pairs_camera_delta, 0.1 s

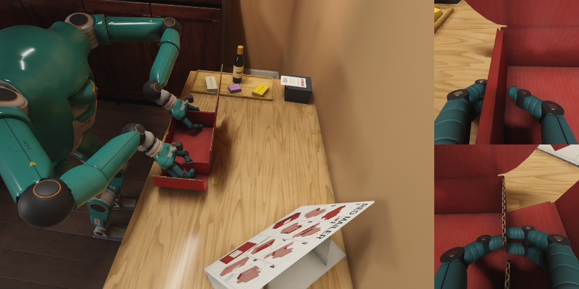R -86 93 859, 69 51 51, -5 74 -67, 0, tips 0 -8 129, 12 7 131, -12 7 130. L -69 -84 1026, 69 48 54, -7 79 -61, 11, tips 0 10 143, 12 -18 147, -12 -17 146. Base. Camera 1499, 3 -68 -73

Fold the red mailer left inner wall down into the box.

R: position x=+0 y=+2 z=+2 rotation rx=-0.7 ry=+0.1 rz=-0.1 grip=+1 thumb thumb_x=+0 thumb_y=+5 thumb_z=-3 index index_x=+0 index_y=-5 index_z=-3 middle middle_x=+0 middle_y=-4 middle_z=-2 | L: position x=+0 y=+6 z=+8 rotation rx=-2.3 ry=+0.6 rz=+0.7 grip=-11 thumb thumb_x=+0 thumb_y=+0 thumb_z=+0 index index_x=+0 index_y=+8 index_z=-2 middle middle_x=+0 middle_y=+5 middle_z=-1
